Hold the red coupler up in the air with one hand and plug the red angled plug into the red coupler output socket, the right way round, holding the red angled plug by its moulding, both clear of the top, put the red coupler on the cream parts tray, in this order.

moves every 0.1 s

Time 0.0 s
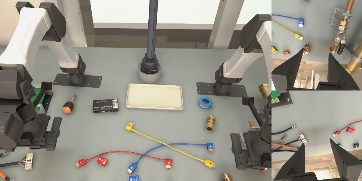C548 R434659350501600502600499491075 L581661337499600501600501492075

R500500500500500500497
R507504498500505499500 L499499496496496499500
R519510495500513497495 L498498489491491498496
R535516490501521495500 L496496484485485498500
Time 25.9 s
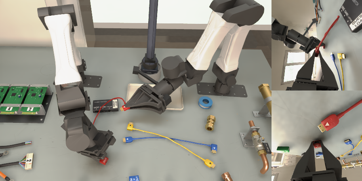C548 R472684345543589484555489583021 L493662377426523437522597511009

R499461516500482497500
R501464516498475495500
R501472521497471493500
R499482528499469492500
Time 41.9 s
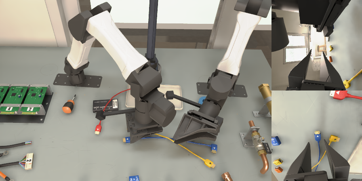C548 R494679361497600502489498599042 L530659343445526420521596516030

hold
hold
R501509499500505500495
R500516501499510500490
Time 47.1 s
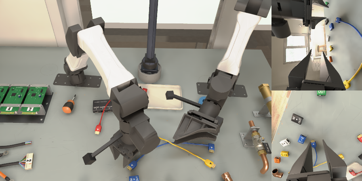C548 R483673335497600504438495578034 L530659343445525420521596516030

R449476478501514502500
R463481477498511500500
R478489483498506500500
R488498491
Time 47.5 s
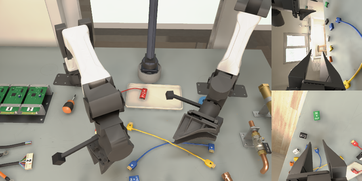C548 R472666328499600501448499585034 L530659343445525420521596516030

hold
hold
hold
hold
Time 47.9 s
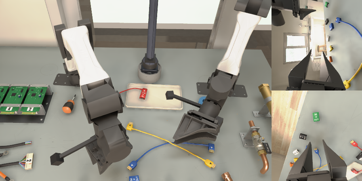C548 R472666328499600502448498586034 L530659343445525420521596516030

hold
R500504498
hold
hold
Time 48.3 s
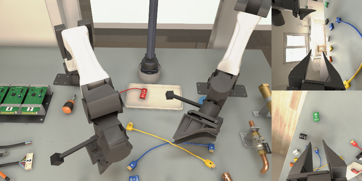C548 R472666328499600502448498586034 L530659343445525420521596516030

hold
hold
hold
hold
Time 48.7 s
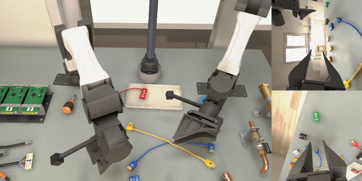C548 R472666328499600502448498586034 L530659343445525420521596516030

done
